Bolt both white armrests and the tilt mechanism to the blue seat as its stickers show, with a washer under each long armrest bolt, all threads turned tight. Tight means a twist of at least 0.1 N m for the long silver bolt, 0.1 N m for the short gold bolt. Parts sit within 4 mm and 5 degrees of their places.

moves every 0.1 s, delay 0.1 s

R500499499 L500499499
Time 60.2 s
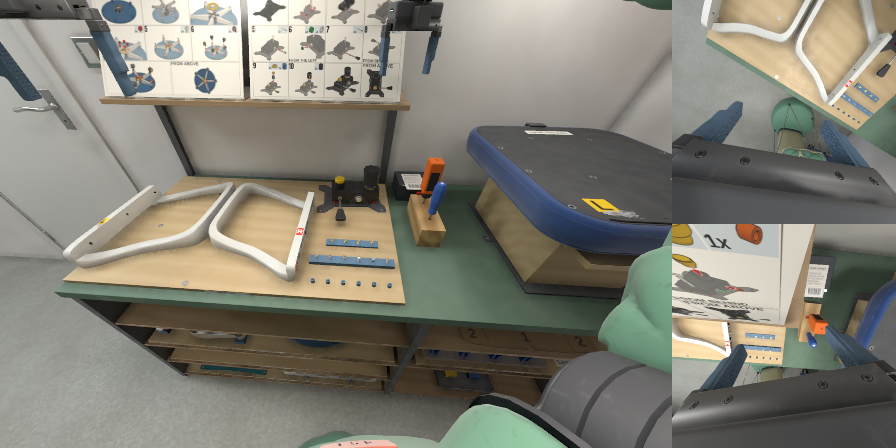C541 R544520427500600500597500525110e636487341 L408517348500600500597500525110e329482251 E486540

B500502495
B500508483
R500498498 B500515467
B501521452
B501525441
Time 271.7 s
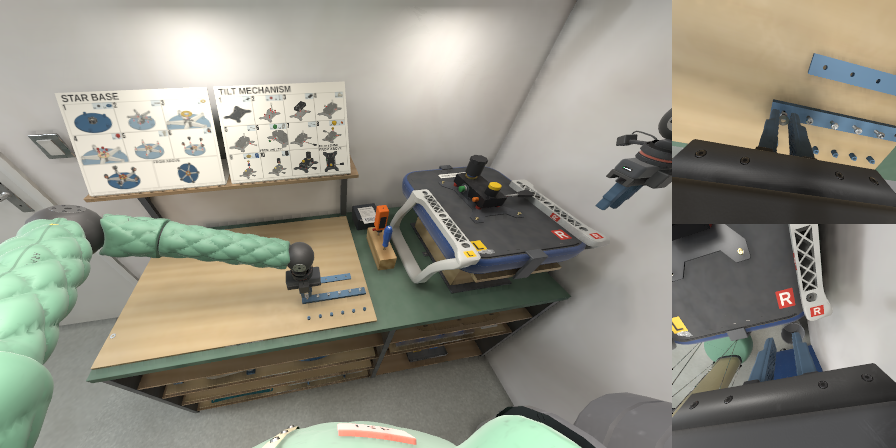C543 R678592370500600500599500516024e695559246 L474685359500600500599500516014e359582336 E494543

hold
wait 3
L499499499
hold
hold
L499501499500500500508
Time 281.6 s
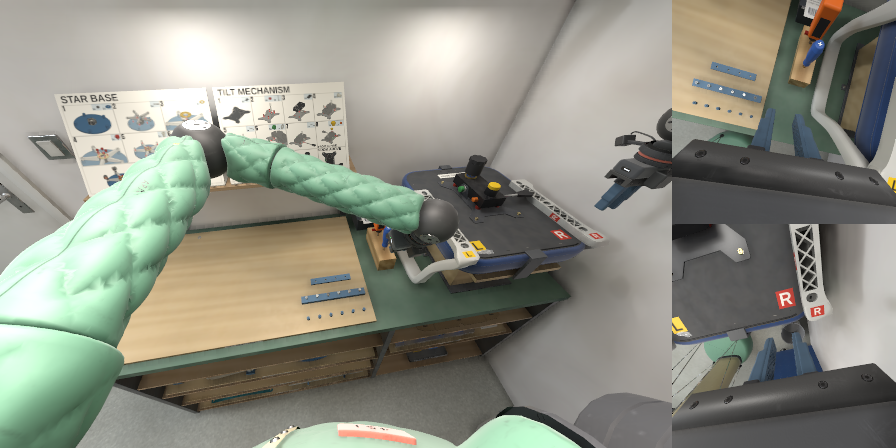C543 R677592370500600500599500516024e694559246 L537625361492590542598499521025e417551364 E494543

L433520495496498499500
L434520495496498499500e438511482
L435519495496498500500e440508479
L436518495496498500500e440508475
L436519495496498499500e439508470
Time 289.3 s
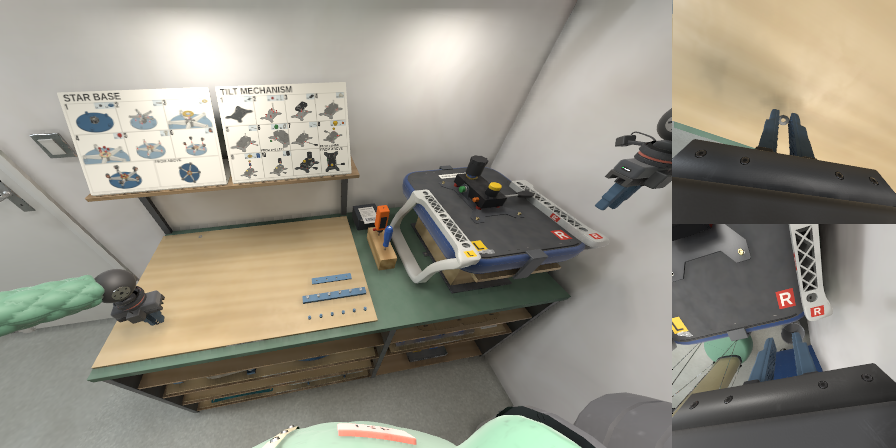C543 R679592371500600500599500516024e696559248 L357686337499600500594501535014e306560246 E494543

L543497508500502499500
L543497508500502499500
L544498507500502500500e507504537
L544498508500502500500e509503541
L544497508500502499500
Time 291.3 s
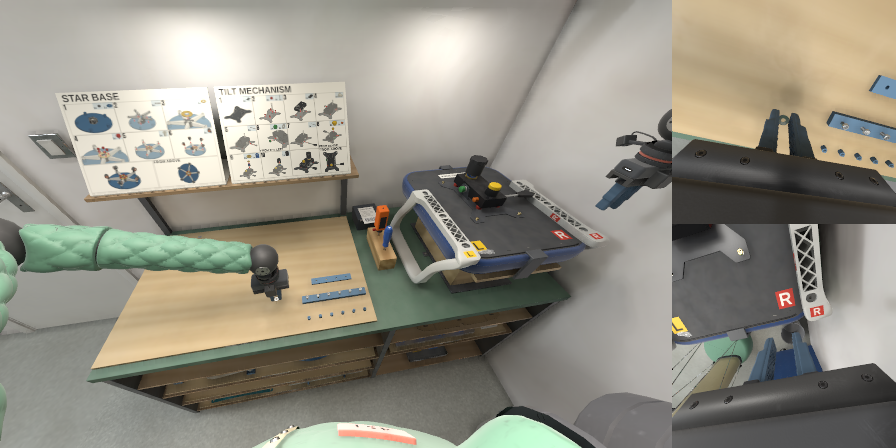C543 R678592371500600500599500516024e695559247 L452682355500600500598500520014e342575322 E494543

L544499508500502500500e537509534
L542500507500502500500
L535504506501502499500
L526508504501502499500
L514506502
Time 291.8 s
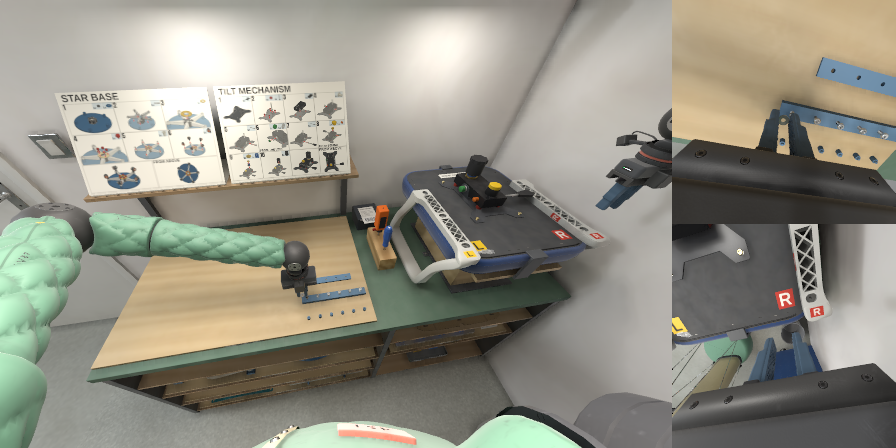C543 R678592370500600500599500516024e695559246 L472684359500600500599500517014e358581335 E494543

L504501500
hold
hold
hold
hold
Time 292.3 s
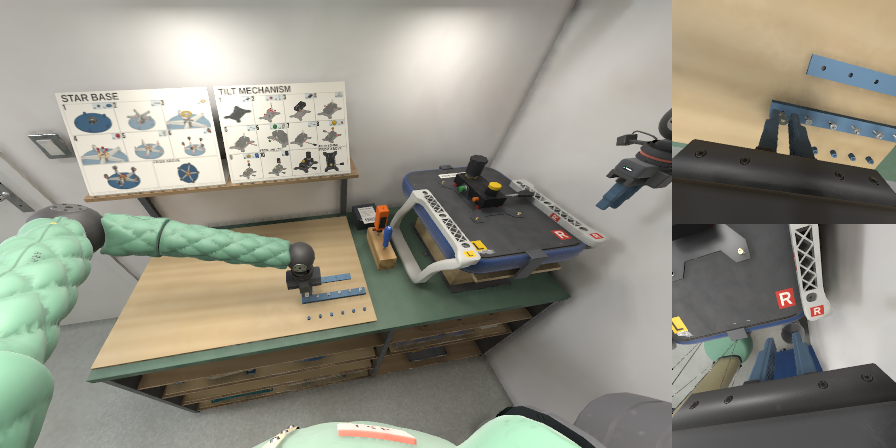C543 R678592370500600500599500516024e695559246 L474685360500600500599500516014e359581336 E494543

hold
hold
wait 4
L498502498500500500508
L498504498
L498506499
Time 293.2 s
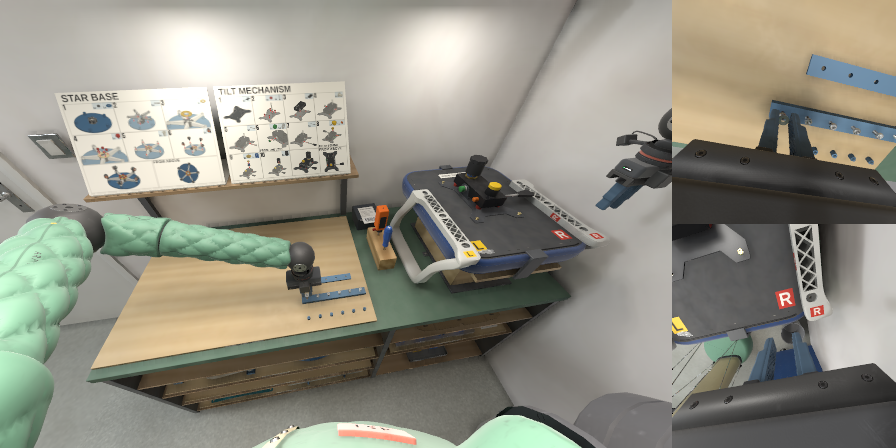C543 R678592370500600500599500516024e695559246 L473686359500600500599500516015e359582336 E494543

L499506499
hold
L499501499500500500508
hold
hold
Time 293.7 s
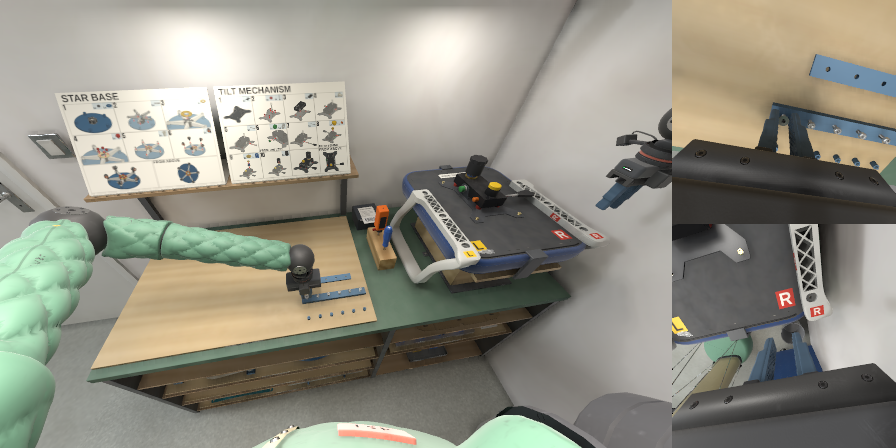C543 R678592370500600500599500516024e695559246 L473688360500600500599500517015e359583336 E494543

hold
L502488500501502499490e504492505
L506476503502505499500
L517467511503509498500
L528465517504513497500
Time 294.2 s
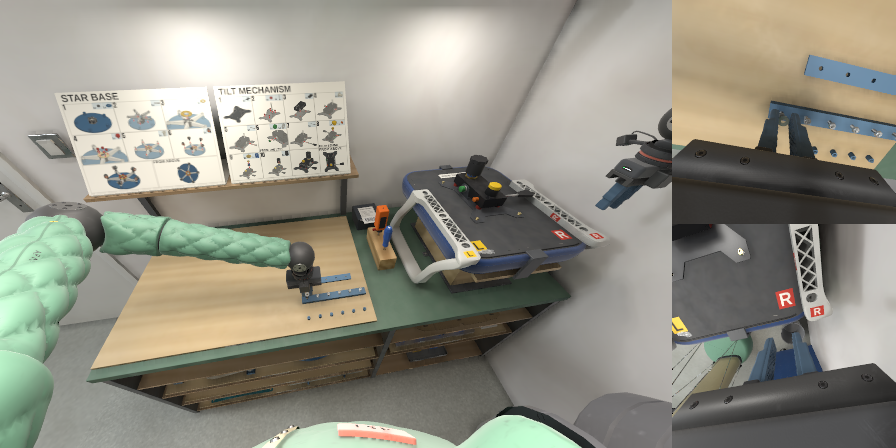C543 R678592370500600500599500516024e695559246 L476681361501600502599499511015e361578338 E494543

L536464523505516496500e526483521
L541465526505517496500e530482523
L542466528506516496500e531483522
L543467528506516496500e533485521
L544467528506517495500e534485520
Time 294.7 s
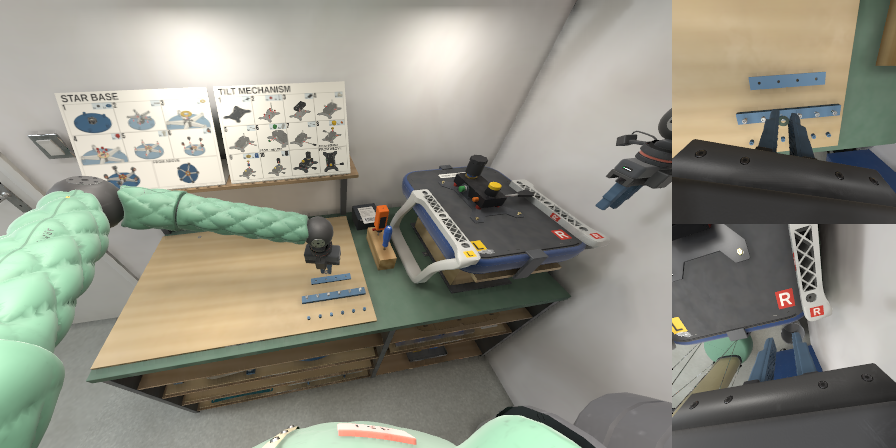C543 R677592370500600500599500516024e695559246 L496663375509599510598492481014e374568349 E494543

L545467527506517495500
L544468527506517495500
L544468528506517496500
L544468528506517496500e535489515
L545468528506518495500e536490514
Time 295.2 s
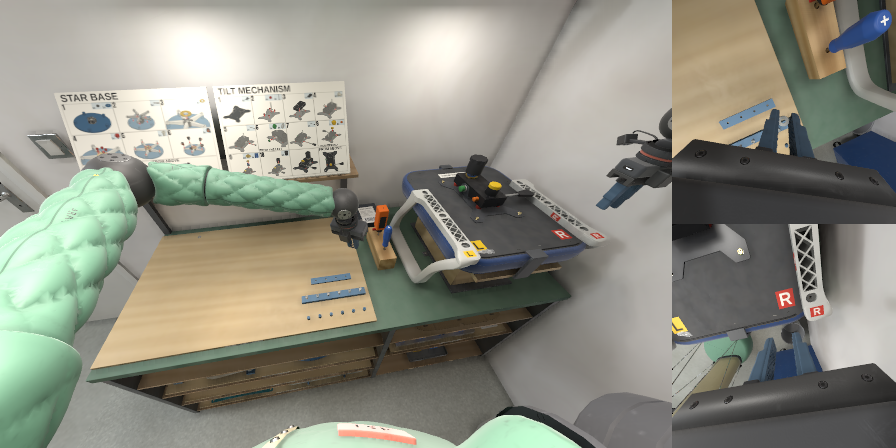C543 R677592370500600500599500516024e695559246 L521646391521597515586489450014e391560357 E494543

L545469527506518495500e535495512
L544469527507517495500e538495512
L544469527507517495500
L544469526506517496500
L545469527506517496500
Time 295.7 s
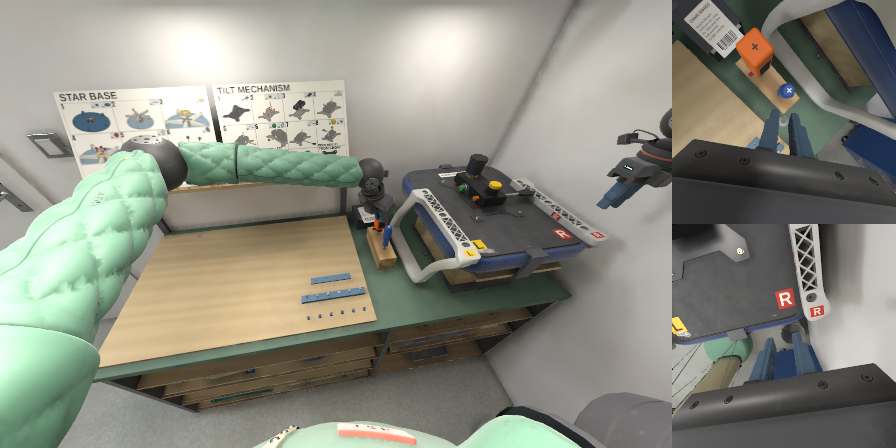C543 R677591370500600500599500516024e694559246 L546629406534593516564490424014e408555362 E494543

L546471527506517495500e545504508
L546474527506517495500e546505506
L547475527507517495500e553508506
L547483526507517495500e556514504
L546490525506517495500e556517501
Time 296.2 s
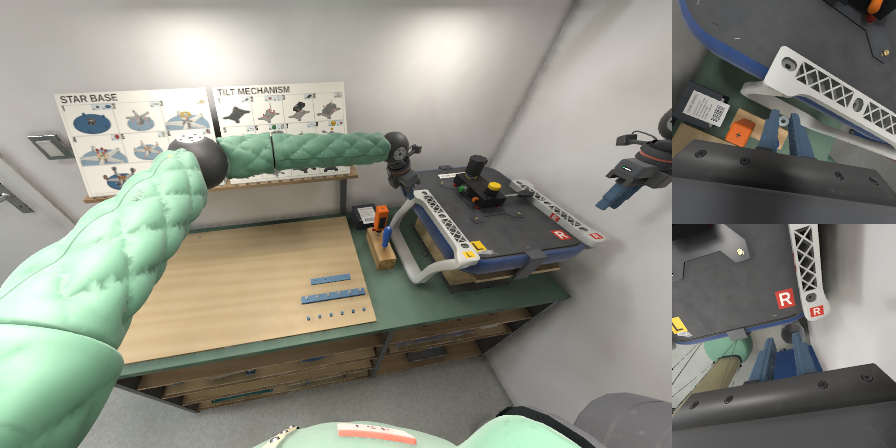C543 R677592370500600500599500516024e694559246 L571617421546588512535495406014e431558365 E494543

L533499517505514496500e545520499
L519506509504510497500
L506505503
hold
L498498498
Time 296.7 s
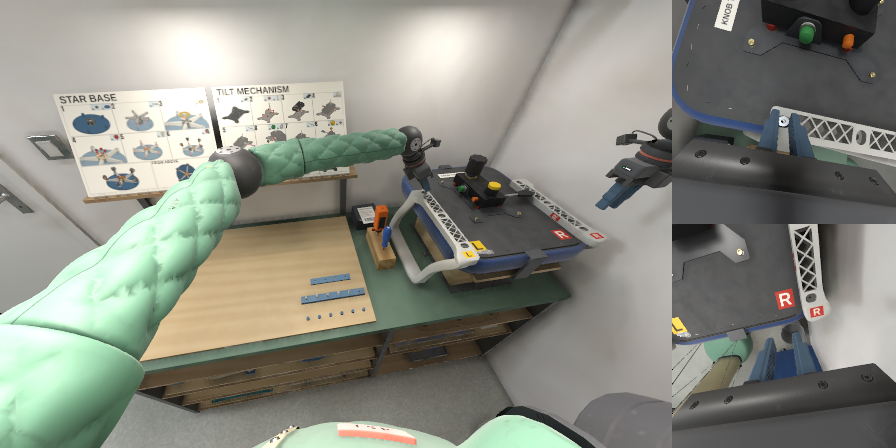C543 R676592370500600500599500516024e694559245 L584618428553585508517499401014e441564365 E494543

hold
hold
hold
hold
L499498498
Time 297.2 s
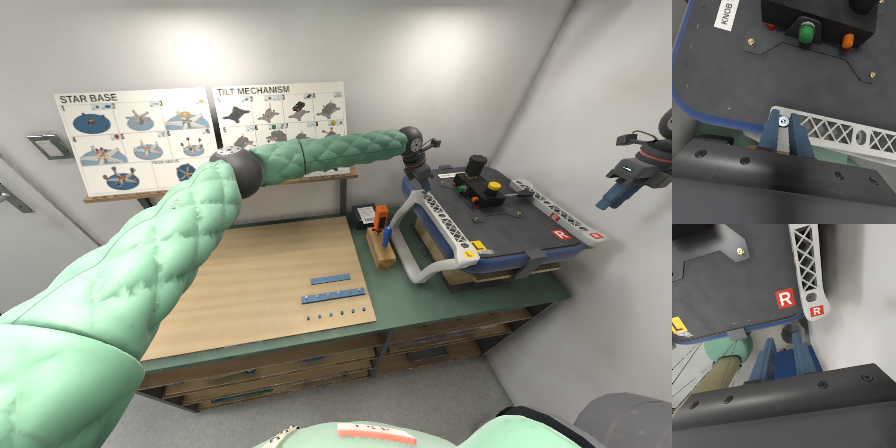C543 R677592370500600500599500516024e694559246 L584618428552585508517499401014e441564365 E494543

hold
L499498498
hold
hold
hold
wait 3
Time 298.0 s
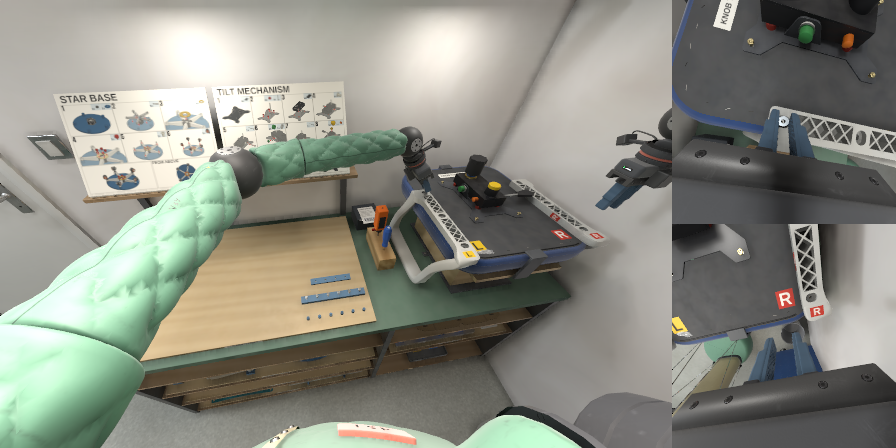C543 R676592370500600500599500516024e694559245 L584618428552585508517499401014e442564365 E494543

hold
L498497498
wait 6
L499501498
L500504498
L500505498
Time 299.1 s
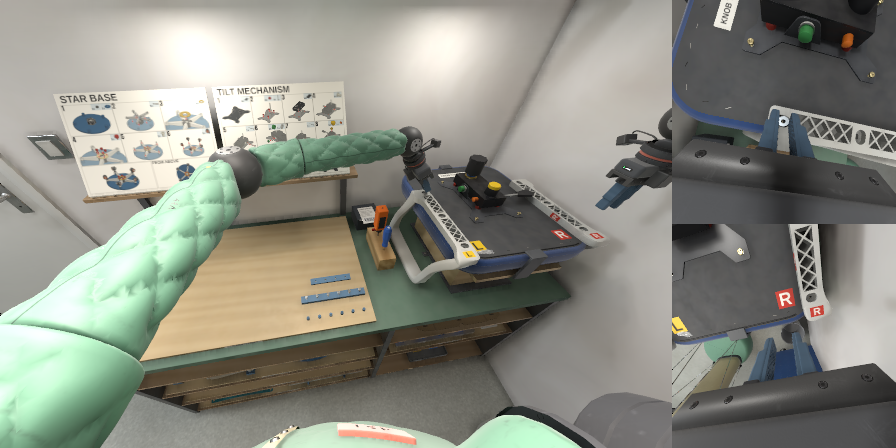C543 R677592370500600500599500516024e694559246 L584618428552585508517499401014e441564365 E494543

L499503499
L499500499
hold
hold
hold
L499498499501500500511
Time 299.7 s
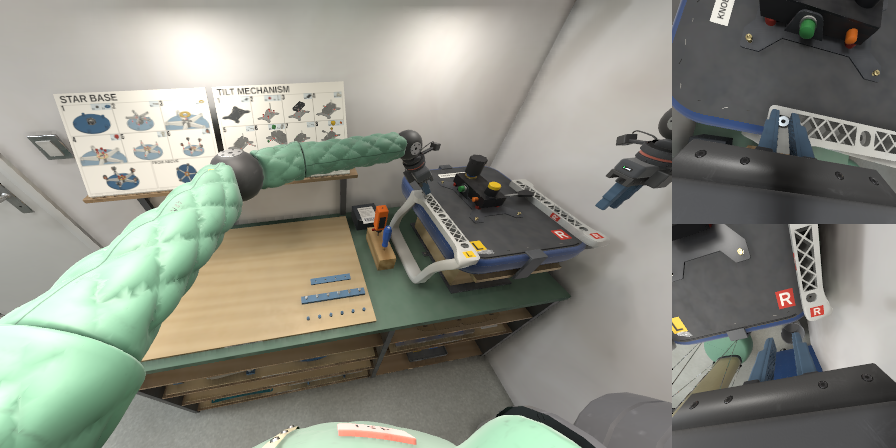C543 R676592370500600500599500516024e694559245 L584620428552585508517499401014e442565365 E494543

hold
L499498499500500500500
hold
L499498498
hold
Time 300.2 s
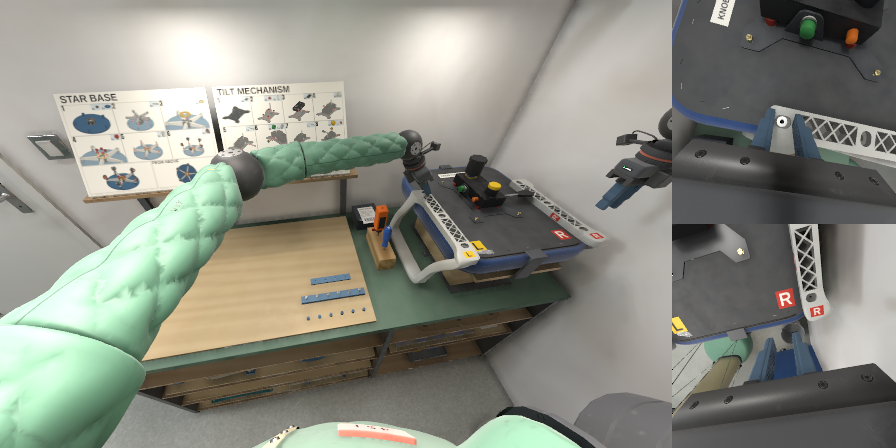C543 R676592370500600500599500516024e694559245 L584620428552585509517500401025e442565365 E494543

hold
hold
L496493498
L491483497500498500500
L478481495500494500500e485488501
L459489491500490500500e465489500
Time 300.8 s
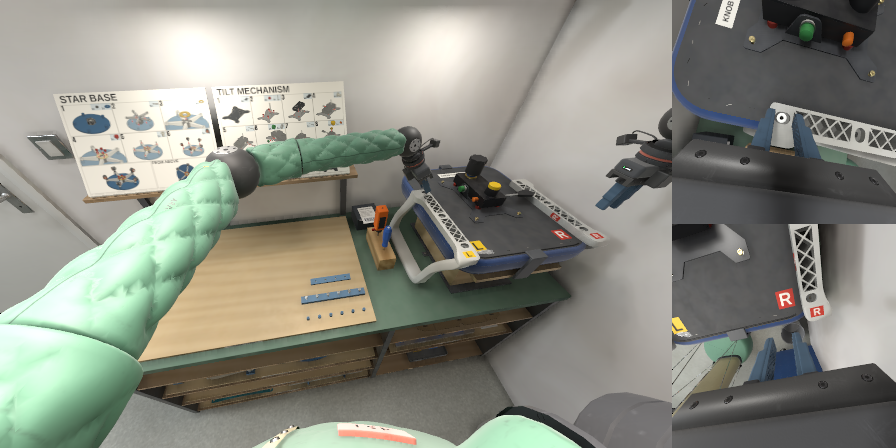C543 R676592370500600500599500516024e694559245 L580615427552585511521500402025e436561365 E494543

L445499488501488500500e453494498
L439508487501487500500e449498495
L440515487500487499500e450504492
L440517487500488500500e452505490
L440519488500488500500e453505488
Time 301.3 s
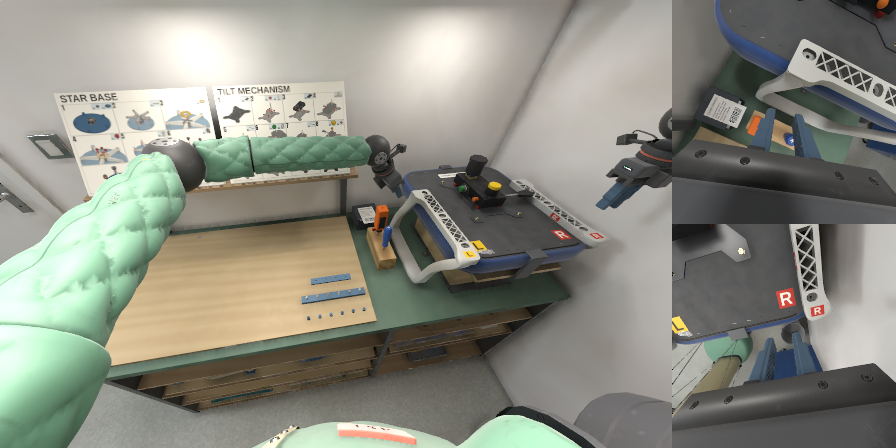C543 R677592370500600500599500516024e695559246 L550620421548584524543501410025e406558362 E494543

L440520488500487500500
L441519489500487500500
L440520491500487500500e459510483
L438522493500487500500
L440521494500487500500
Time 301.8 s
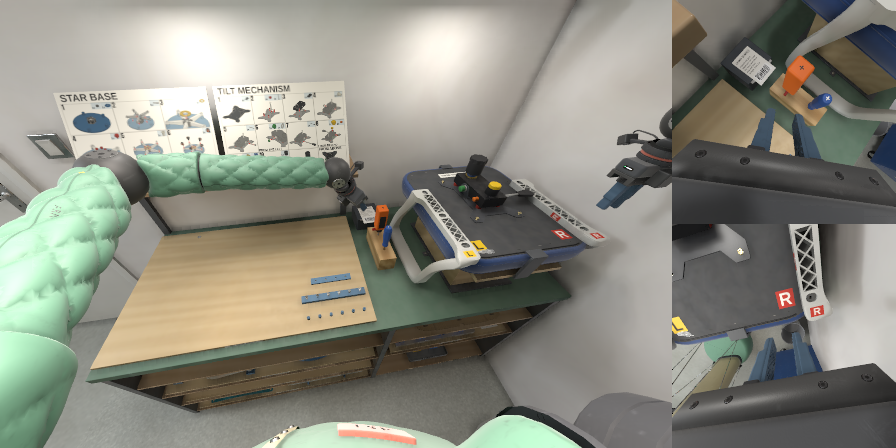C543 R677592370500600500599500516024e695559246 L517631416541584536564501423025e378562351 E494543

L440522496500486500500e464513479
L439521498500486500500
L439521500500487500500
L440520502500487500500e469513476
L437520504500486500500e471510476
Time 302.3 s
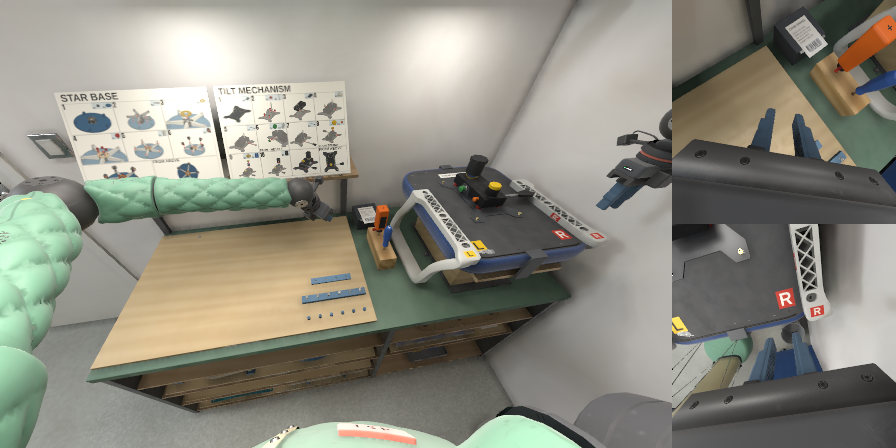C543 R678592370500600500599500516024e695559246 L485644416531584545582501442025e357569337 E494543

L439518505501486500500e473510476
L438519506501486500500e475510476
L437520507500486500500e478510477
L439519507500486500500e480509478
L439519507501486500500e483511479
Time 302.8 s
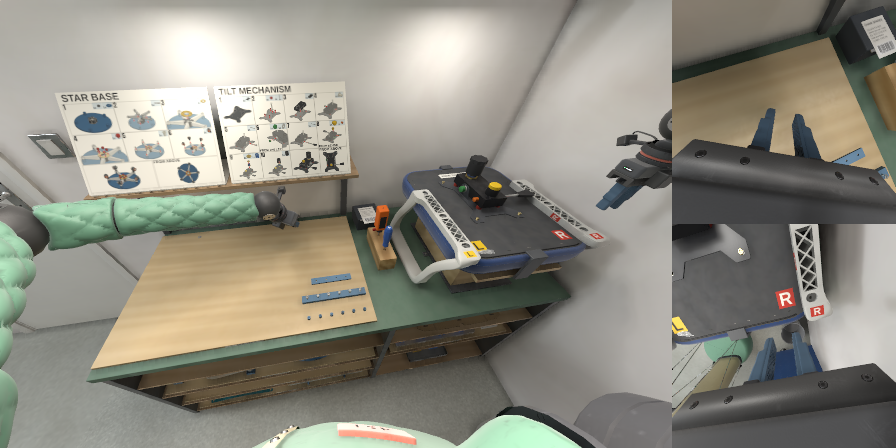C543 R678592370500600500599500516024e695559246 L452655420519583552594501465025e342573322 E494543

L438518508501486500500e483508479
L438518508500487500500e485506481
L439518508500487500500e488508483
L438517508501487500500e489508483
L439517507501487500500e491507485
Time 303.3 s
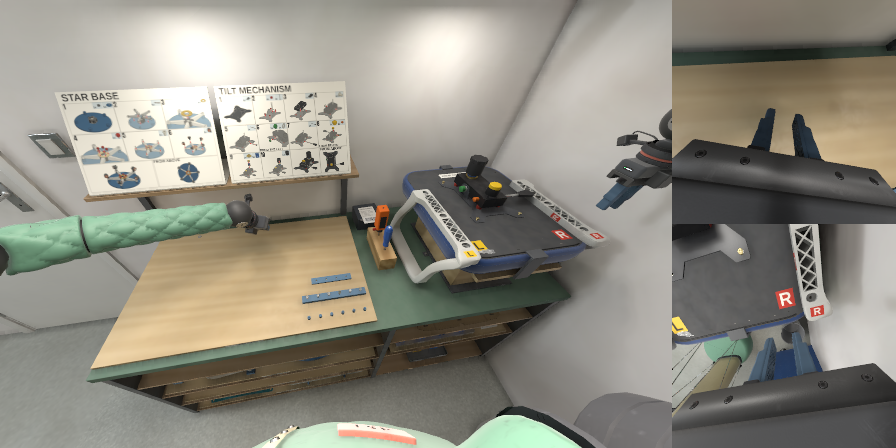C543 R678592370500600500599500516024e695559246 L418665425505583556599501490025e332577309 E494543

L438517508501487500500e493506488
L438517509501487500500e495506491
L437516510500487500500
L438514510500488500500
L438513511501488500500e499506496
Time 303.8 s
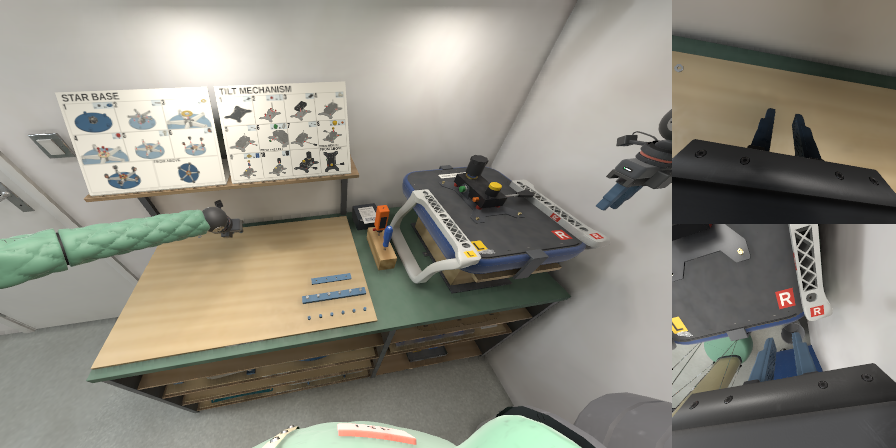C543 R678592371500600500599500516024e696559246 L385675431492583556599500514025e327579301 E494543

L438513511501489500500e501504500
L437511512501489500500e502504502
L437510513500489500500e504506504
L439510513500489500500e506507507
L443509512501491500500e507507509
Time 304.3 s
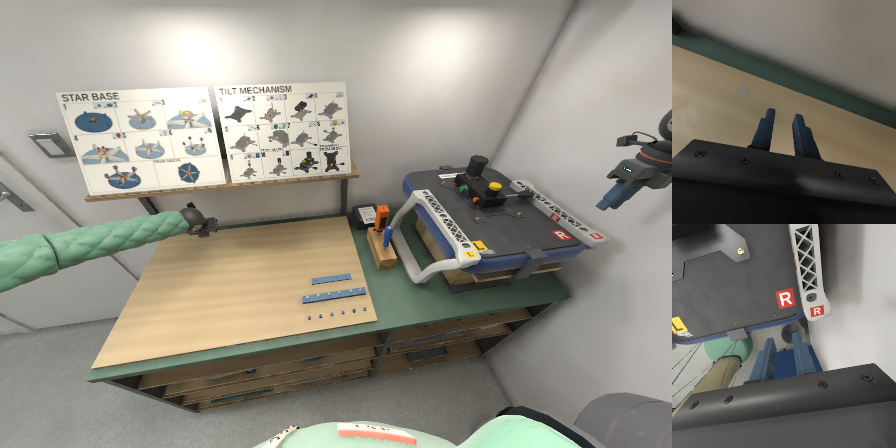C543 R678592371500600500599500516024e696559246 L352682438481582553594500534025e327581300 E494543

L449508510501492501500e508507510
L465505506501494500500
L486502502500498500500
hold
hold
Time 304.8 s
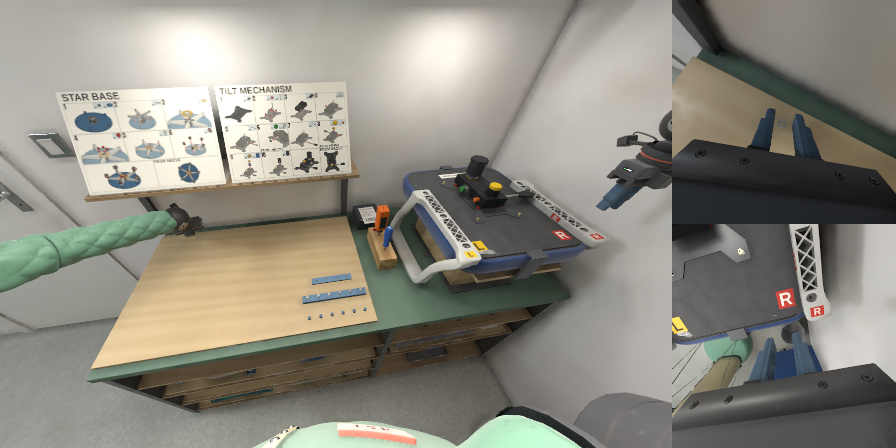C543 R679592370500600500599500516024e696559246 L337685441477582552591500541025e328582301 E494543

hold
L499499499
hold
L500500500
hold
L500499500
hold
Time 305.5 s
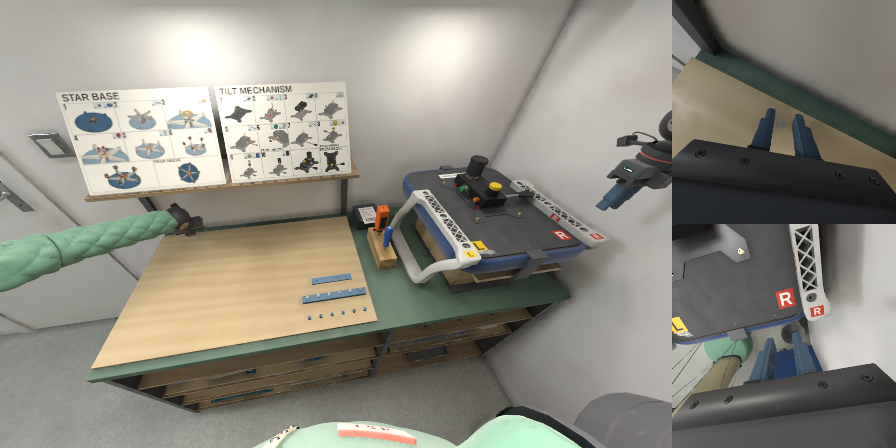C543 R678592370500600500599500516024e696559246 L337685442476582552591500541025e329582301 E494543

hold
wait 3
L498506502500500500485
L497513504
L497514505
L496511505
